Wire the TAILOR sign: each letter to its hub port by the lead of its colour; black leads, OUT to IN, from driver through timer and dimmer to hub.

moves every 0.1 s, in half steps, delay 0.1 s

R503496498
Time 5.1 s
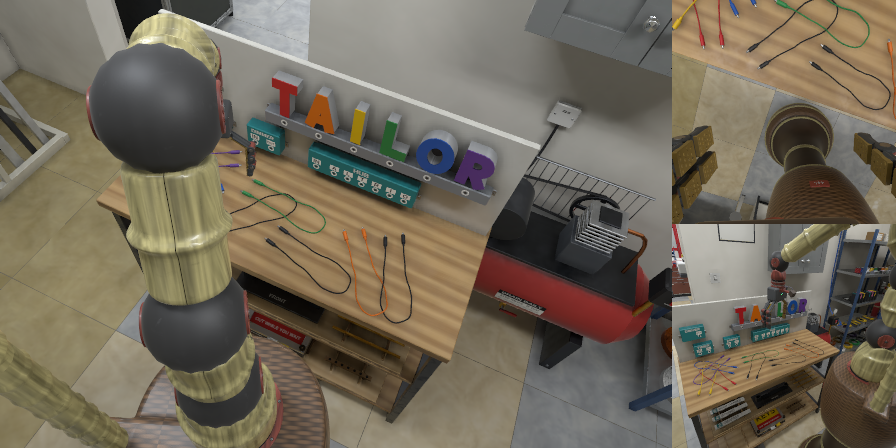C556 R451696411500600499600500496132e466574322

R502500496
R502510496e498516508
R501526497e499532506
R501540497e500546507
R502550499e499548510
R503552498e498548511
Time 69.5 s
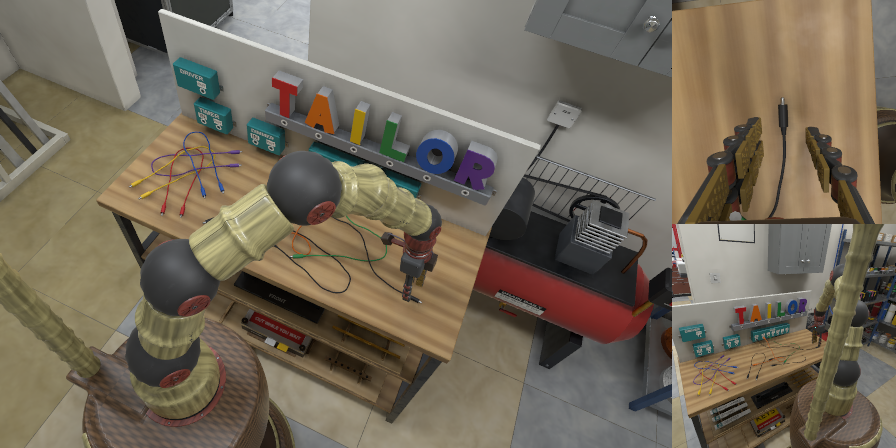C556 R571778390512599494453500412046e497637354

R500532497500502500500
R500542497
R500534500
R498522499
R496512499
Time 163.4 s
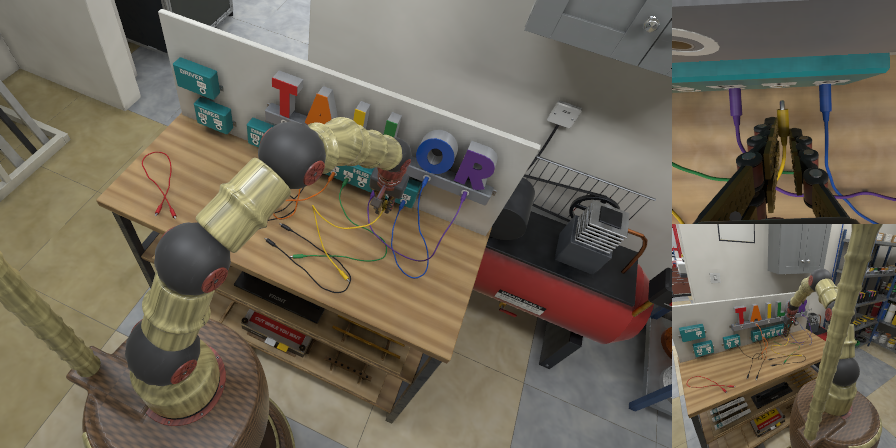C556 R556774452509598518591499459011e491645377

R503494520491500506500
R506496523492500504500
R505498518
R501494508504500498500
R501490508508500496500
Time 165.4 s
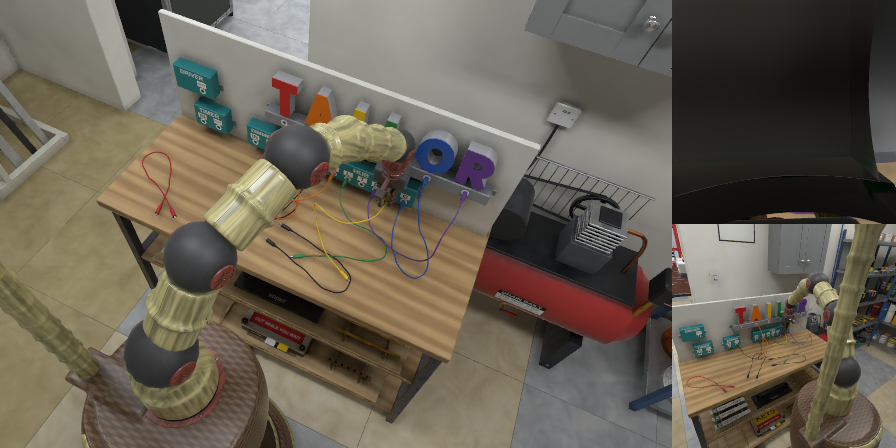C556 R558774458507598517591500459011e493649381

R497490500
R497490500
hold
hold
hold
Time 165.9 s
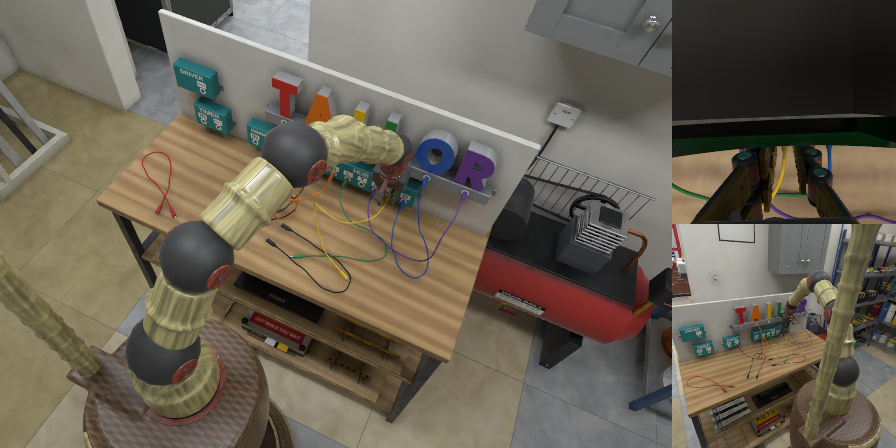C556 R558773459510597522591500460020e492646379

R498490496
R496470495
R496442495
R495408494
R491390489500502500524
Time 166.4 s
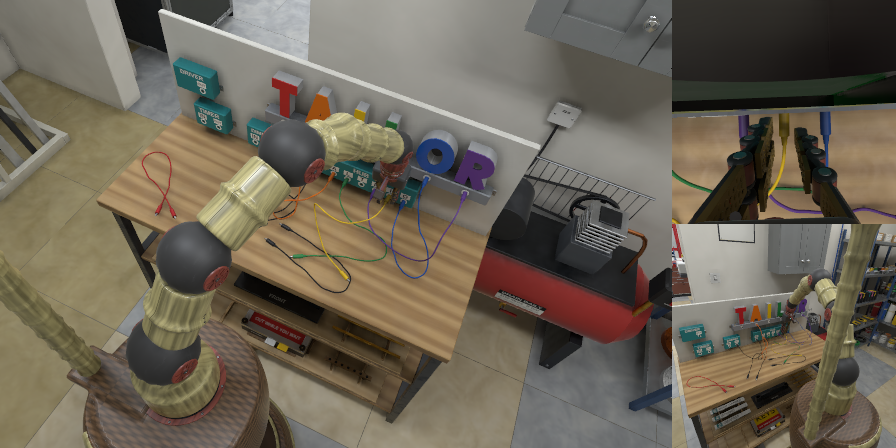C556 R558768458510597522591500459022e490643377

R481382489500504500500
R465388490500508500500
R435412491499522502500
R407440493499536502500
R387472494496544502500
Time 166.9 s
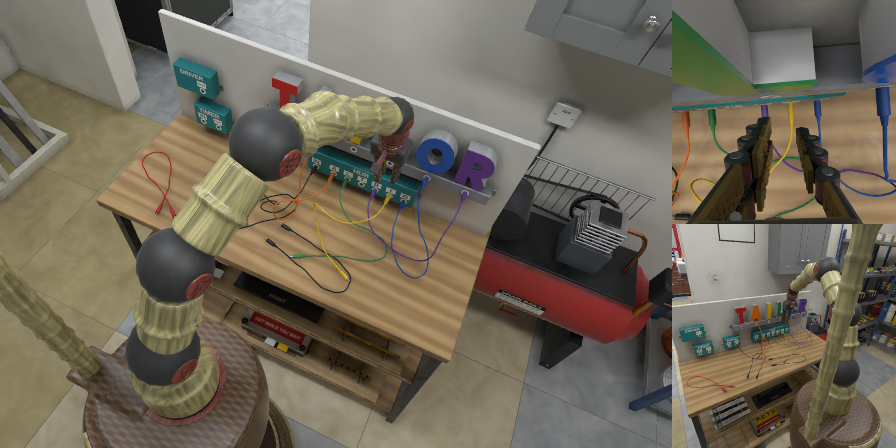C556 R549741456513597521586500450033e476627367

R380492496496546502500
R377506497498548503500
R380510496499550502500
R381512495500550503500
R381516495499548504500
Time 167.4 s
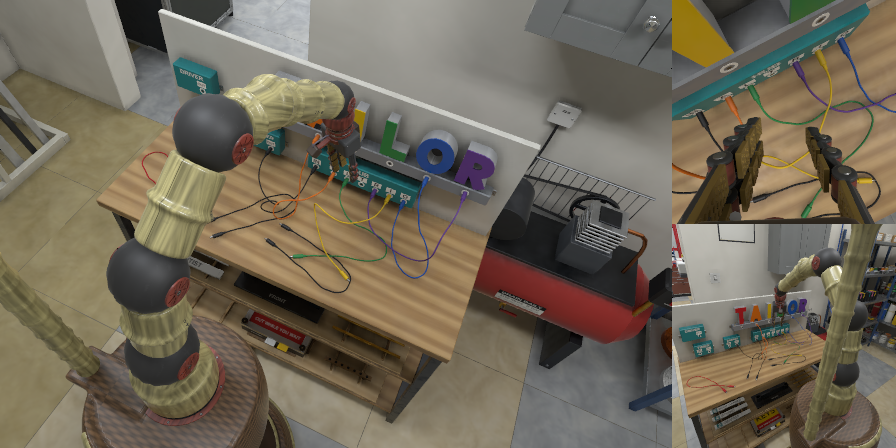C556 R519740455520597513559499419046e460622364

R383520496499548504500
R386526495499548504500
R386530495499548504500
R386530495499546504500
R386528495500546503500
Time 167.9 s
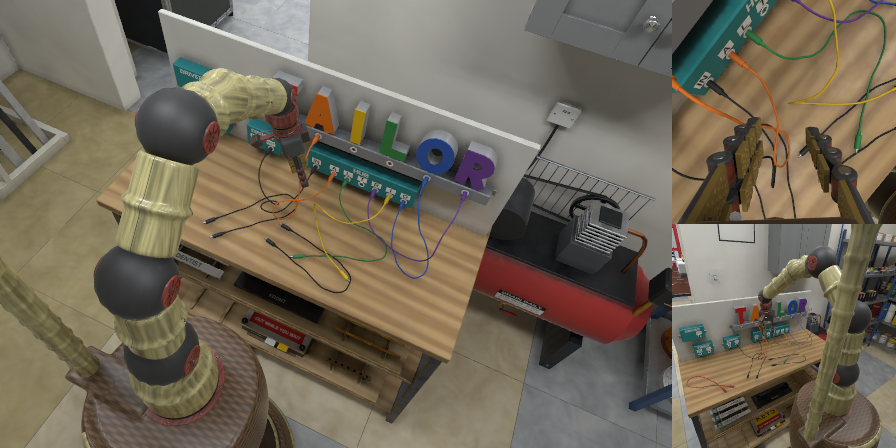C556 R492746455521598505525499403046e451622366

R385530493502548504500
R385528493502548504500
R387530494501548506500
R386530495501546506500
R386530495501546506500
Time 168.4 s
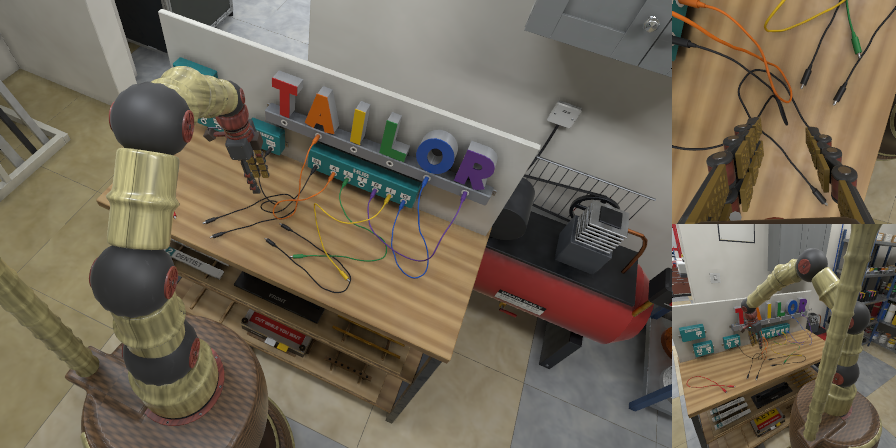C556 R463754454521598496484500401046e441625371

R385528497502548504500
R386528495502548504500
R386530495501548506500
R386528495501546506500
R386530495502548504500
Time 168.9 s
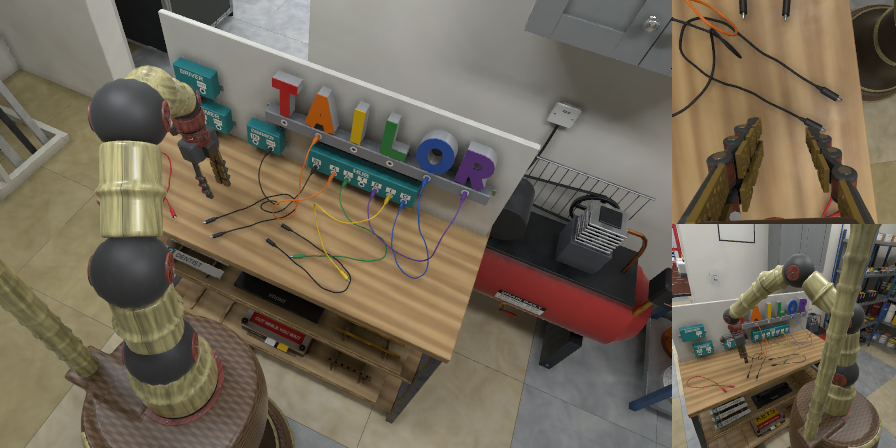C556 R430763453515598489442500418046e429630379

R386530495502548504500
R391536494502544504500
R405540496502540504500
R432544496502530504500
R460542498502520504500
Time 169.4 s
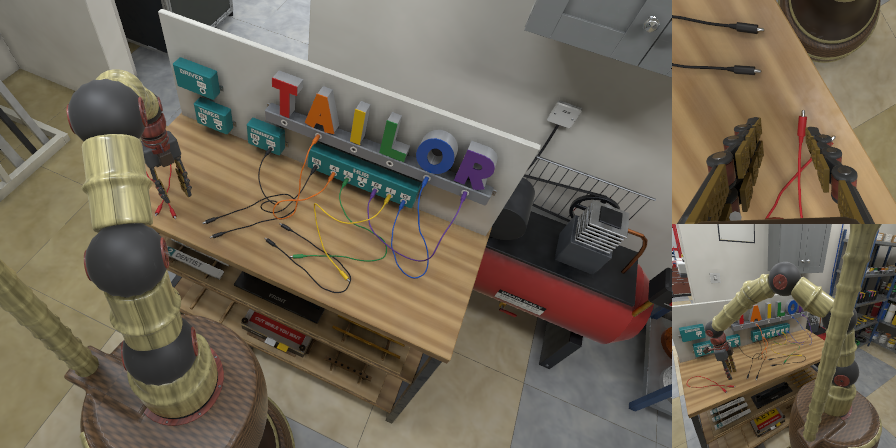C556 R404773453510598485416500446046e418637385

R484528498500510503500
hold
hold
hold
hold
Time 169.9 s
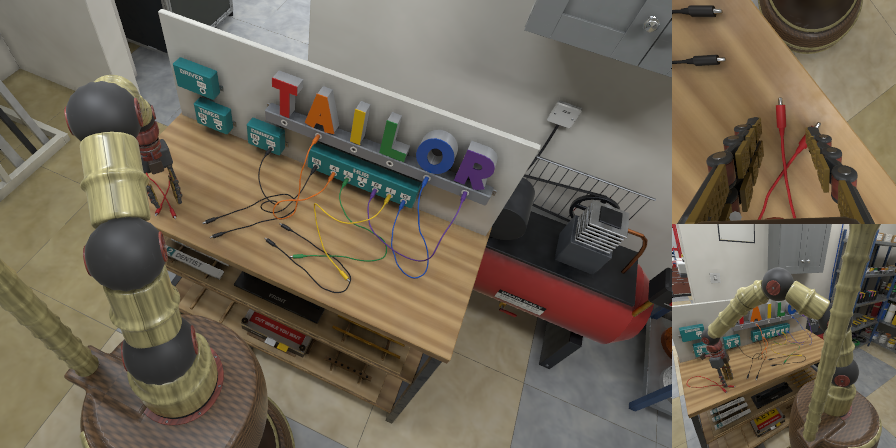C556 R400778453508599485413500451046e417639387

hold
hold
R504496498
Re501510498
hold
hold
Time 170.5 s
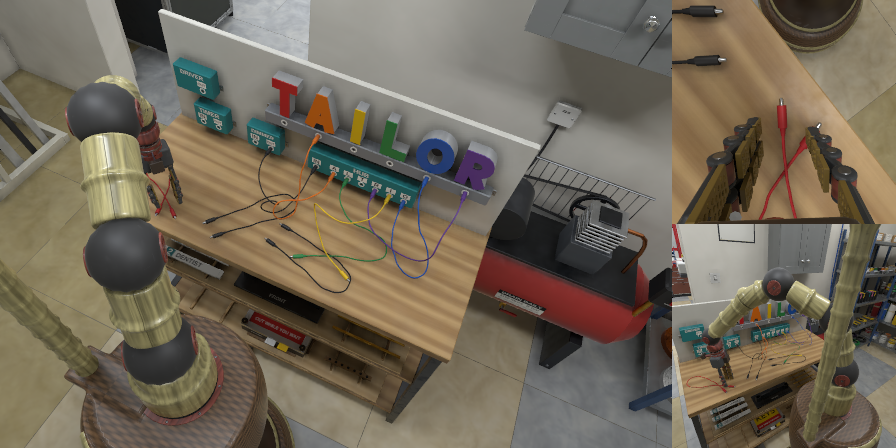C556 R400778453508599485413499451046e417640386

hold
R503512495503500502476
R505530493506500502500
R505540493506500502500
R502534497
R502522497
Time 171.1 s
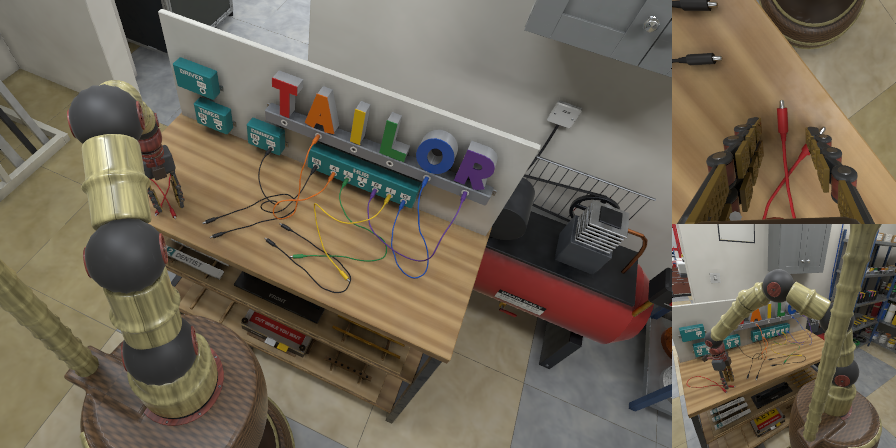C556 R401783452507599488413500451046e417641387

R501516498
R500504500
R500502497502500501473
hold
hold
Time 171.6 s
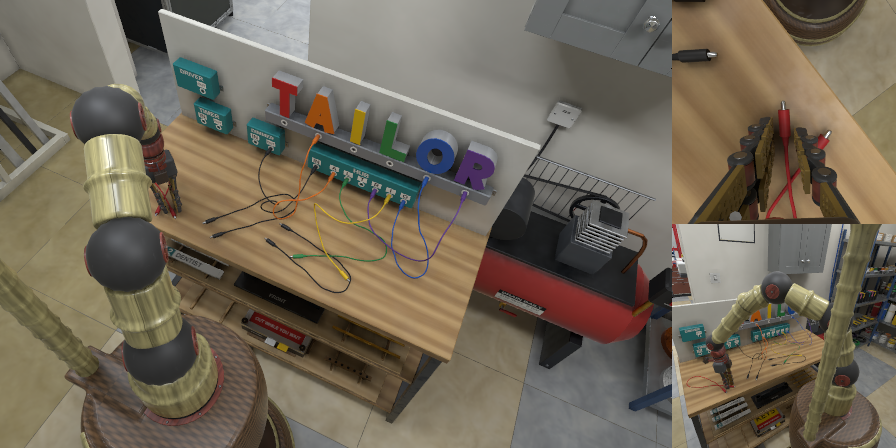C556 R401787452507599489413500451019e417643388

hold
hold
hold
hold
hold
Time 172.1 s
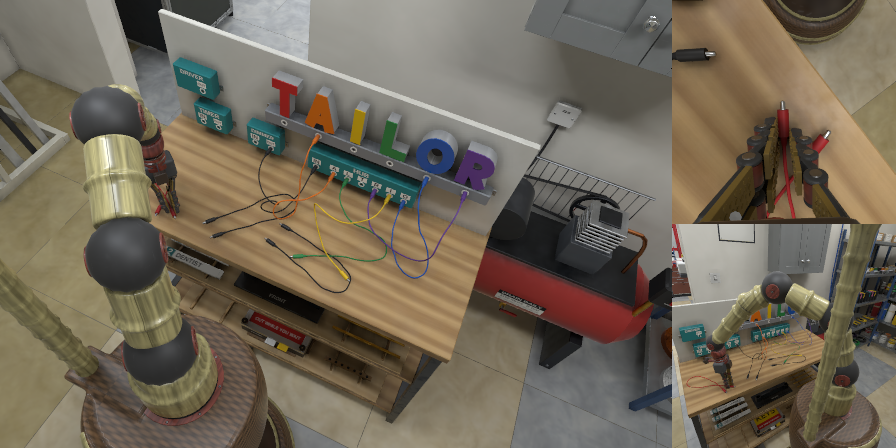C556 R401787452506599489413500451011e417643388

R501472496
R501442496498496499500
R501406498500482500500
R504390498498466499500
R513384502498448499500
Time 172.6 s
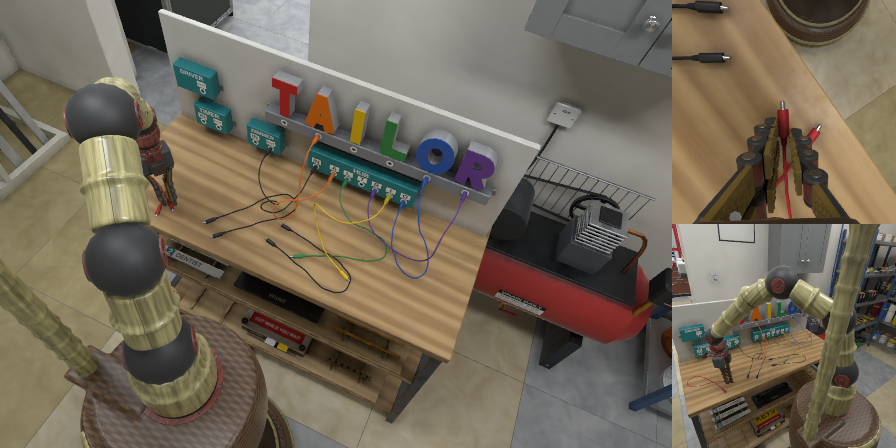C556 R401775452507599490417500444011e418638384

R527390507497436498500
R551406514497428498500
R574424523500426497500
R593448528500426497500
R602464533500428497500
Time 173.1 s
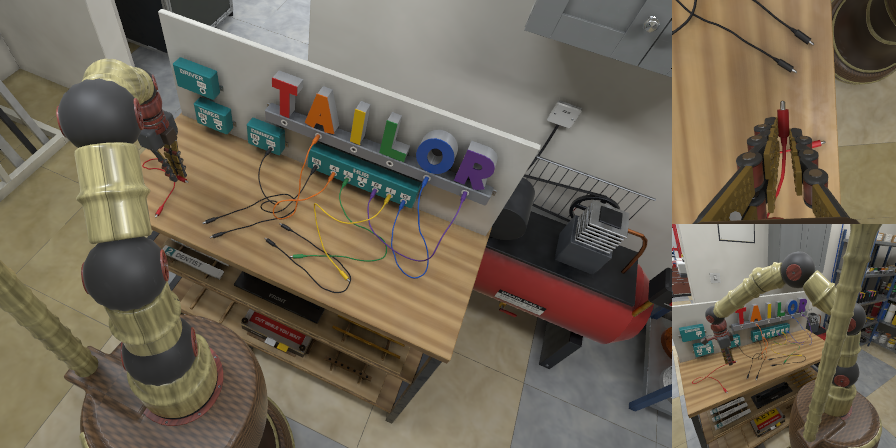C556 R415751457513599496467500406011e426626372

R605476535500428497500
R605480535501426496500
R605480532501426496500
R605478532501426496500
R605478532502428497500
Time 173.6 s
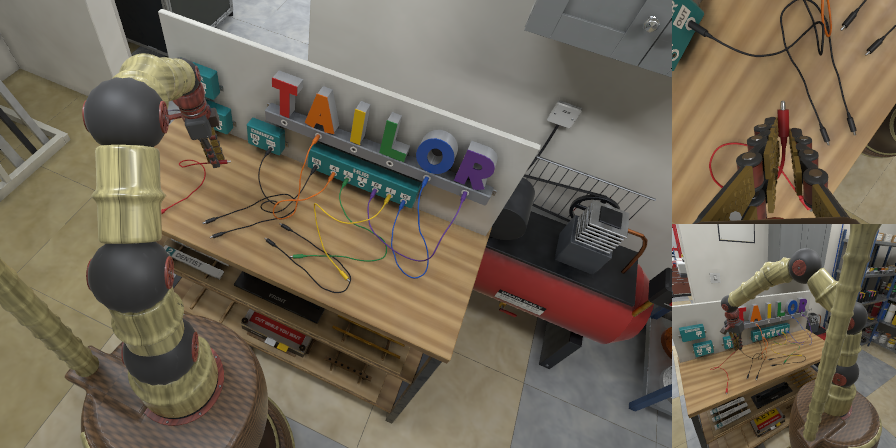C556 R441746466514599504530499405011e435624372

R605480535502428497500
R602482540502426497500
R600482546502426497500
R589484555502430497500
R577486561502436497500
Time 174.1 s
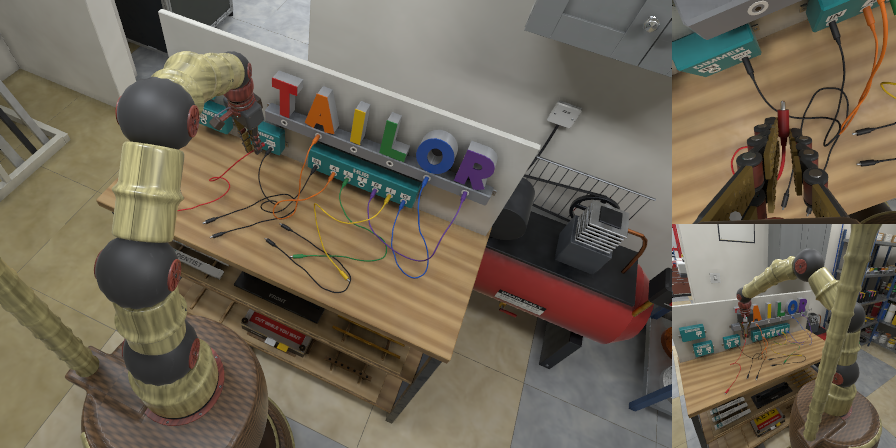C556 R465742476510599513577500436011e444625374

R555492561502456497500
R538494551501478498500
R516496529501492498500
R506494509
hold
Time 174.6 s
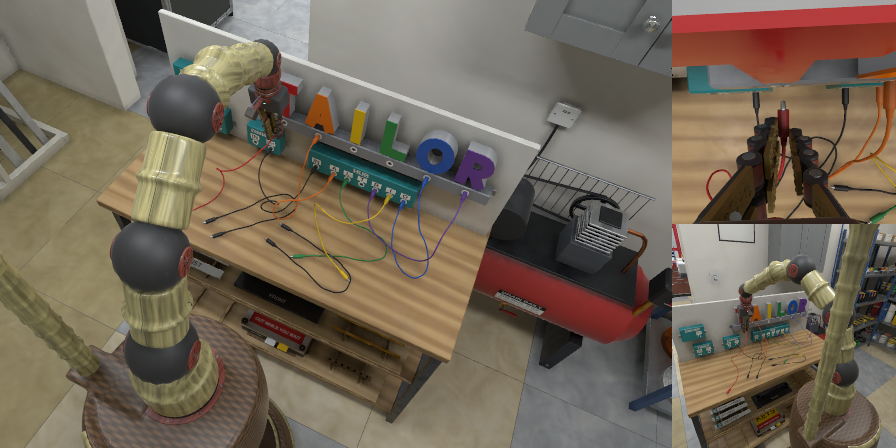C556 R475742489508599516591499459011e450630383

hold
hold
hold
hold
hold
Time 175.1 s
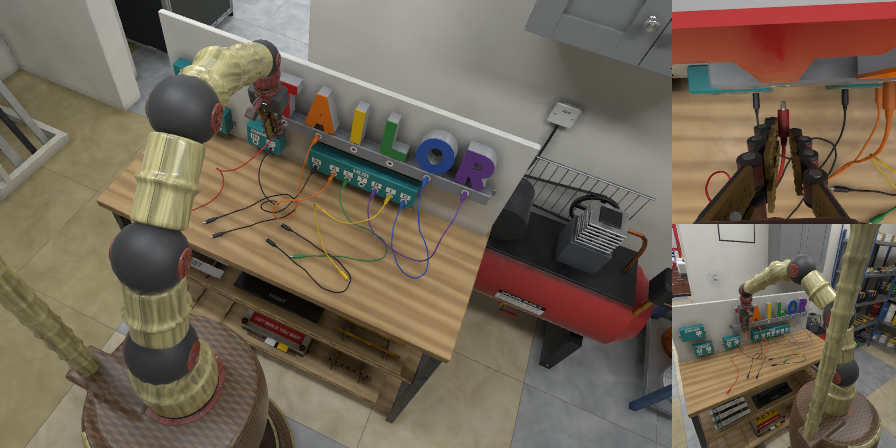C556 R475742488508598516591499459011e450630383

hold
hold
R505496506498498503500
R508496516495496504500
R512496521495496504500
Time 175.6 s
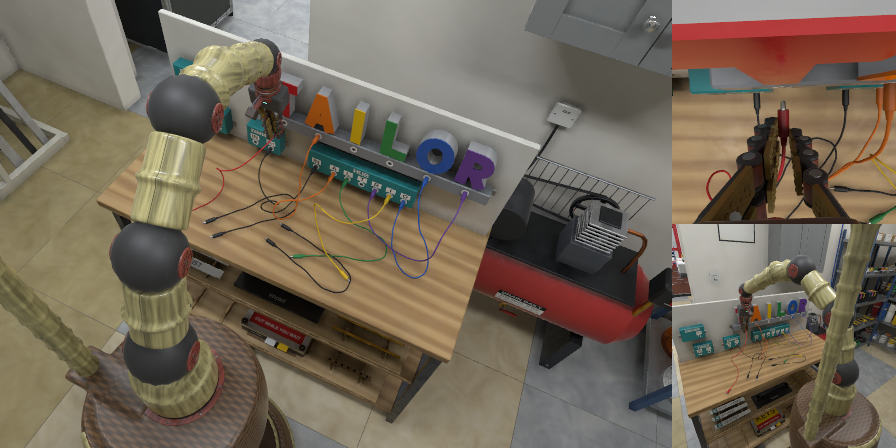C556 R475741489506599515592500460011e451630383

R508498516
R506494509503500500500
R505492503
R505492503507500497500
R505490506507500497500
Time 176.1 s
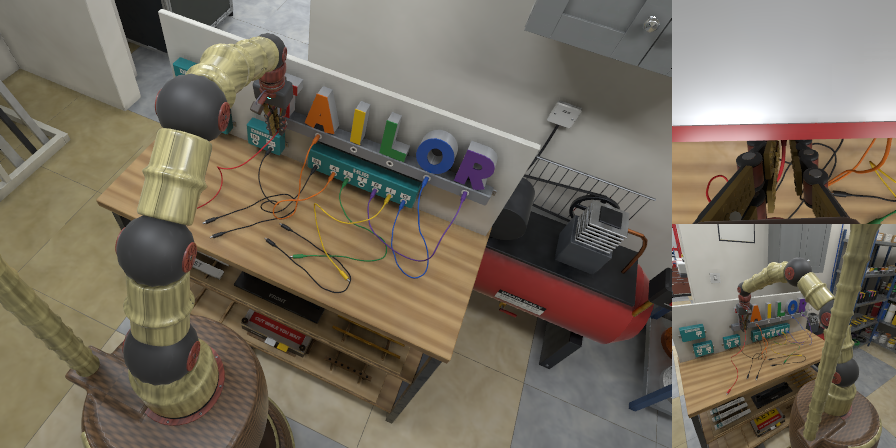C556 R477742493505599514592500461011e452633387

R508490510507500497500
R508488516
R510488517
R510488517
R510490514
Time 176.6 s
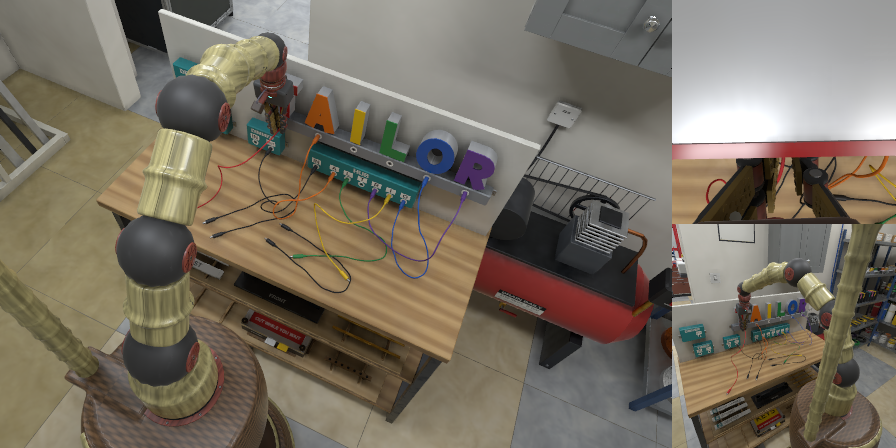C556 R477741494506599514592500461011e452634388

R507490515507500497500
R508490516
R509490519510500497500
hold
hold
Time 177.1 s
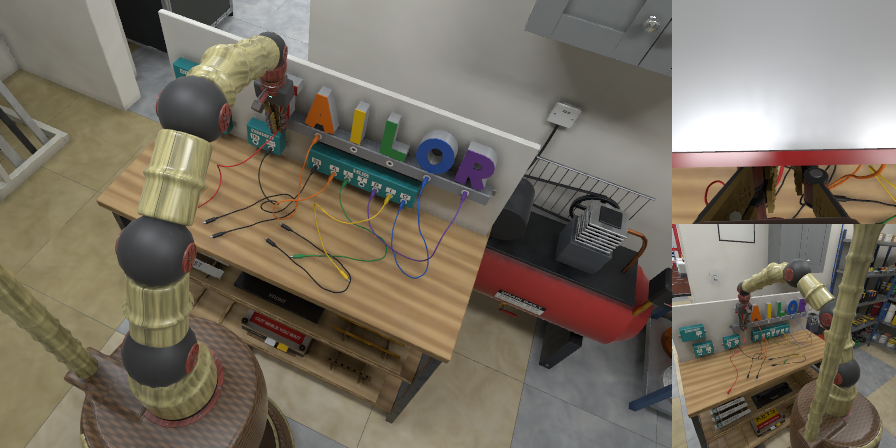C556 R478741494506599515592500461011e453635389

hold
hold
R504492505510500497500
R501492498512500494511
R500492497511500495500
hold
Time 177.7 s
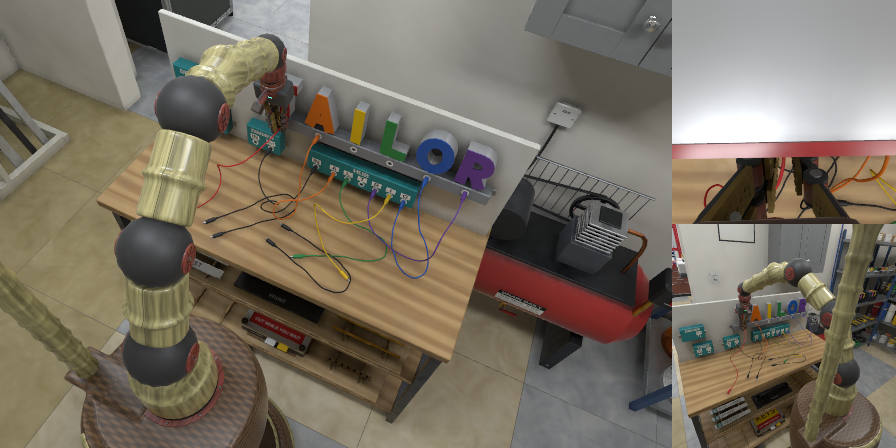C556 R478741495508598518592500461011e452633386

hold
hold
hold
hold
hold
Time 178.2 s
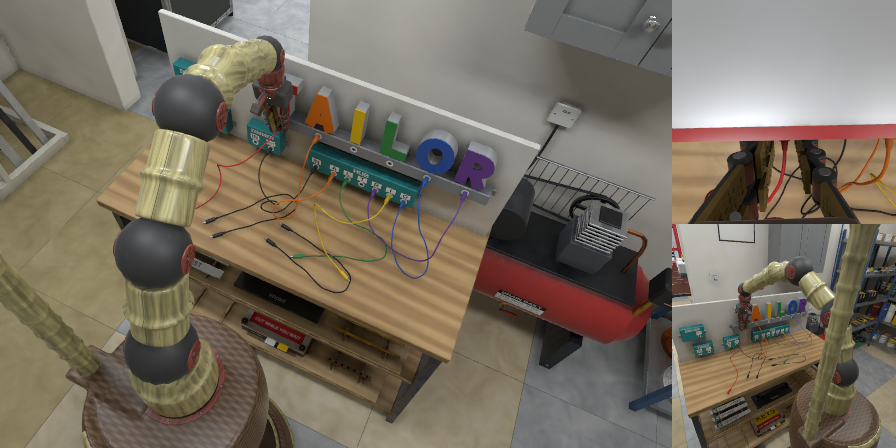C556 R478741495508598520592500461022e451632385

R499492494
R492480484
R479466468500498500500
R454468448500490500500
R432484433500480500500
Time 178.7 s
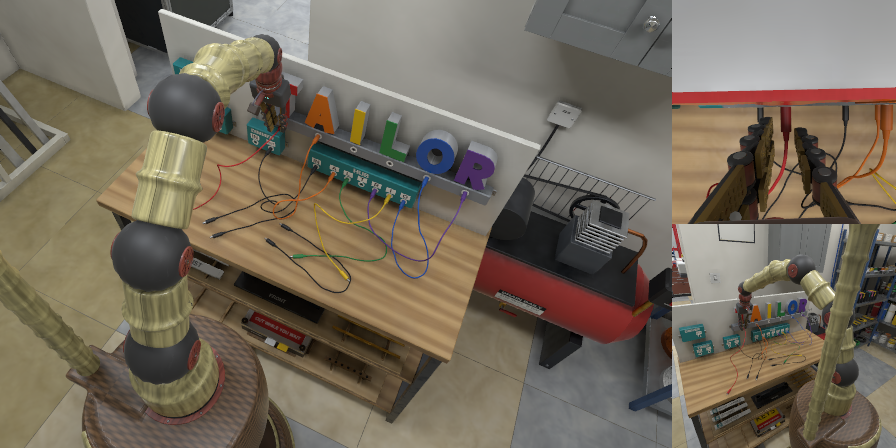C556 R476738492508598520592500462022e450629382

R421508432500462500500
R419524438497444500500
R422536448496434499500
R426538455497430500500
R428538459497430500500
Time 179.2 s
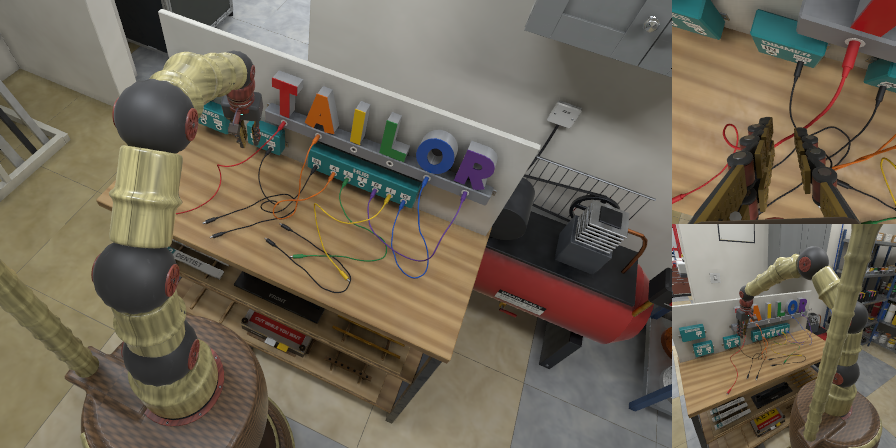C556 R456740477502598522600499497022e444623370

R428536457497432500500
R428536457497432500500
R428536457497432500500
R427536458497430500500
R427538458497430500500
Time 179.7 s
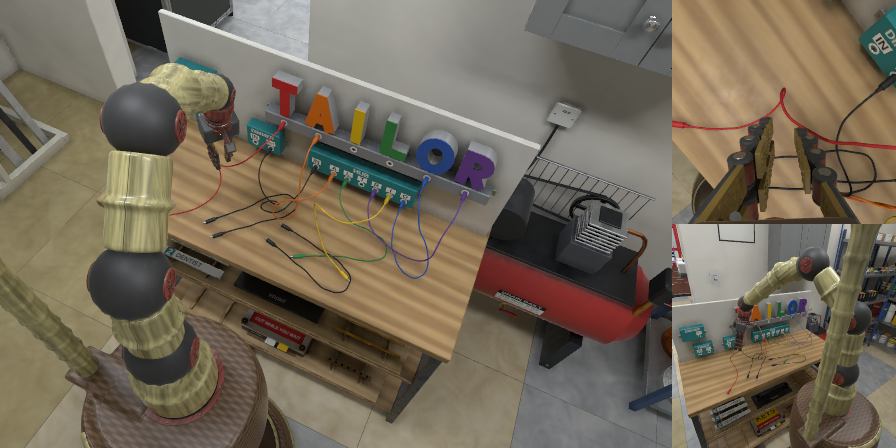C556 R438750467490598517584499554022e440623368

R427538458498432499500
R428538457498432499500
R428536457498432499500
R429536458500432500500
R429538458500432500500
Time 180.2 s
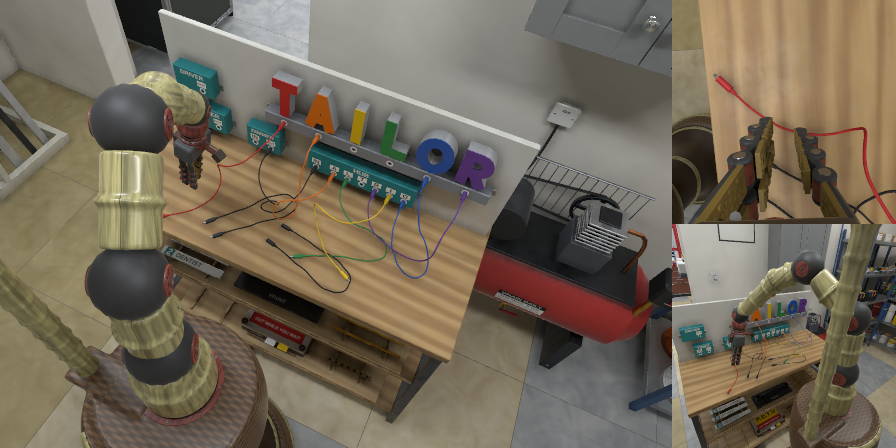C556 R417762456484599506533500595022e433627371

R431538459500432500524
R436540462498436499500
R444544465500440500500
R461546475500456500500
R477542484500472500500
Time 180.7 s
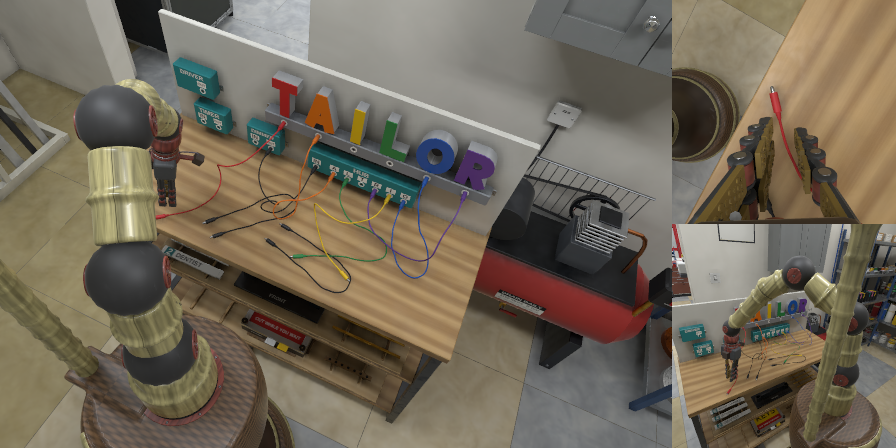C556 R402772448484599497482500598023e427631375

R491526491500486500500
hold
R501496498
hold
hold
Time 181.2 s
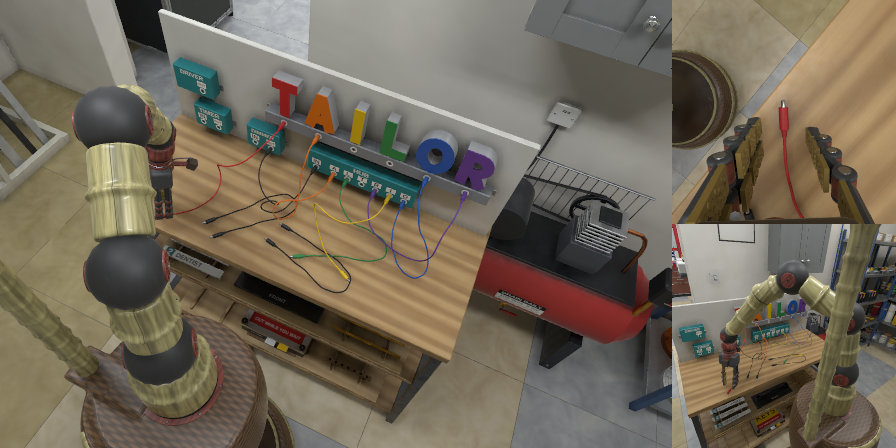C556 R399778446485599495469501595046e425634378

R500512500501500498476
R501530498502502497500
R500540497502502497500
R501534498
R502520497
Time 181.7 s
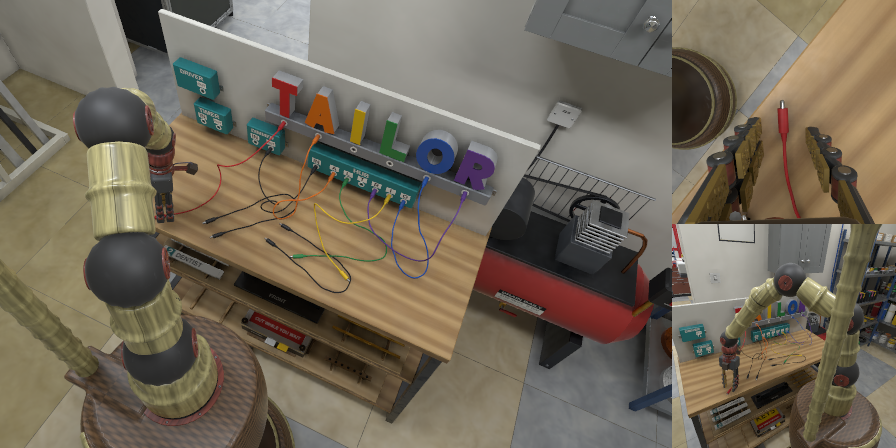C556 R399784446487599495469500595045e424636380

R502510497503500500500
R501504498503500500468
hold
hold
hold
